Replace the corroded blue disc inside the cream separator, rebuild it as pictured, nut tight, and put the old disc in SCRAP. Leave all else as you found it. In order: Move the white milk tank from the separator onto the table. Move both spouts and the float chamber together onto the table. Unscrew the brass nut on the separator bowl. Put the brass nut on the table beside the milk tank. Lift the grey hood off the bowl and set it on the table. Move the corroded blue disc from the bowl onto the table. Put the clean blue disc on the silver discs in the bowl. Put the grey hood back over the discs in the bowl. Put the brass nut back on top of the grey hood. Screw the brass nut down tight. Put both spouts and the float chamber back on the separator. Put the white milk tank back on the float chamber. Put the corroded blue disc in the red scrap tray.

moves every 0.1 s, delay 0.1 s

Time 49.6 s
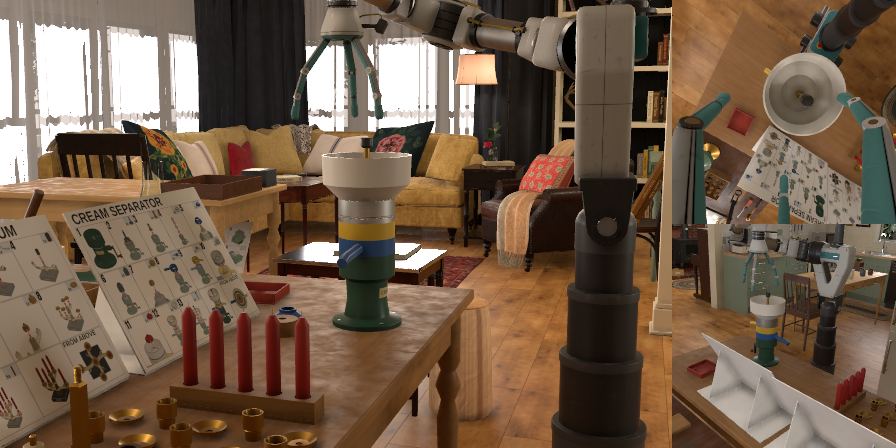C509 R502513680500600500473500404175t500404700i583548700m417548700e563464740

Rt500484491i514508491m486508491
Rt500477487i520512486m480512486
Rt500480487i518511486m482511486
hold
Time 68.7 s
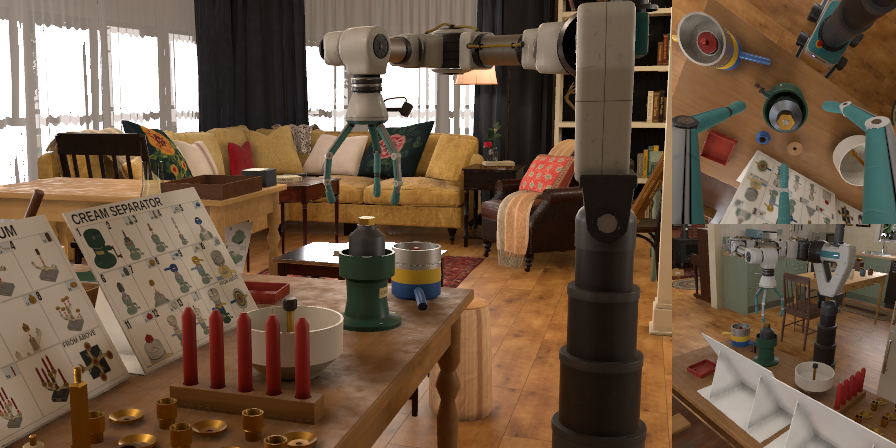C509 R514554672501600500468500405131t500429699i562536699m438536699e566479744

hold
hold
hold
R501508499t500507500i495497500m505497500
R501516498t500512500i490494500m510494500
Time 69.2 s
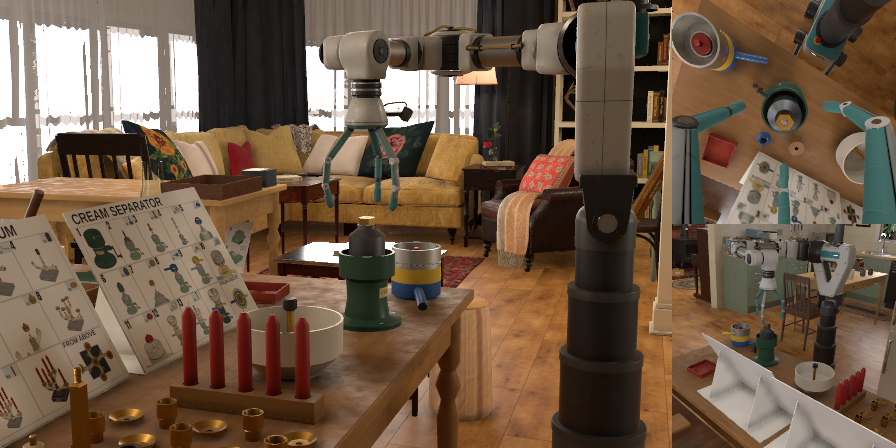C509 R514555672500600500465500406130t500429699i562536699m438536699e565480744

R501522498t500513500i490494500m511494500
R501520498t500513500i490494500m511494500
R500513499500500500500t500513500i490494500m511494500
R501506499t500513500i490494500m510493500
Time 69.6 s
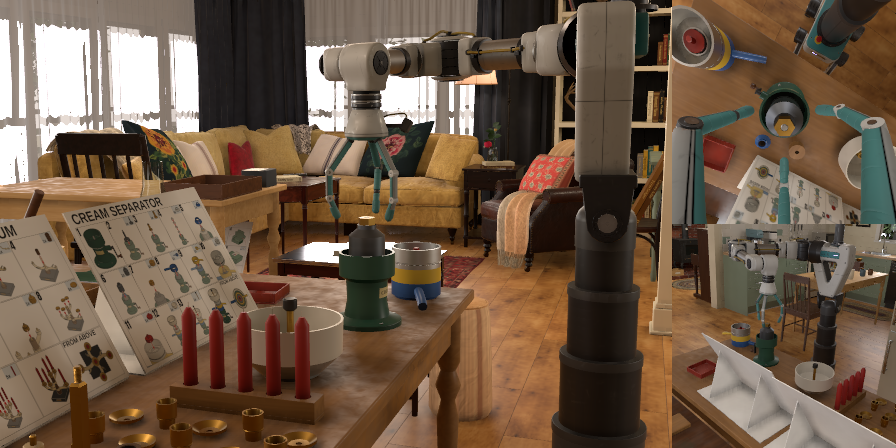C509 R514562672500600500465500406102t500444699i551530699m450529699e565483744

Rt500512500i490494500m510494500
Rt500512500i490494500m510494500
Rt500512500i490494500m510494500
Rt500505500i490494500m510494500
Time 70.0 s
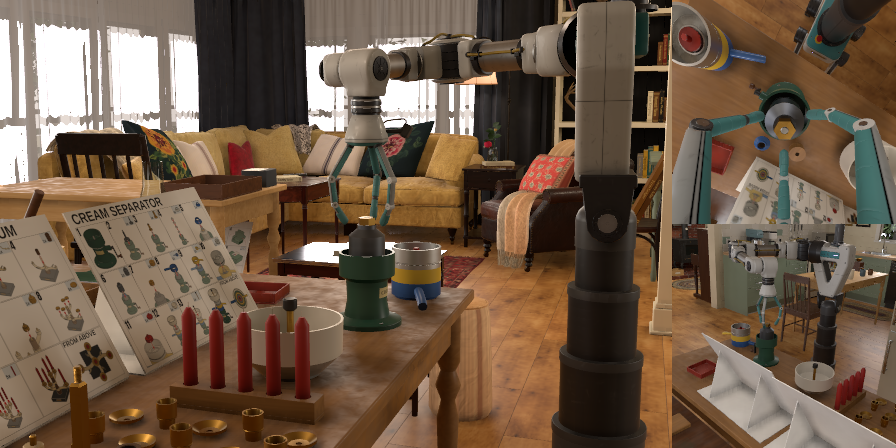C509 R514564672500600500465500406066t500463699i536521699m465520699e565484744

Rt500504500i491495500m504498500
Rt500503500i496497500m504498500
Rt500502500i498499500m503498500
Rm501500500
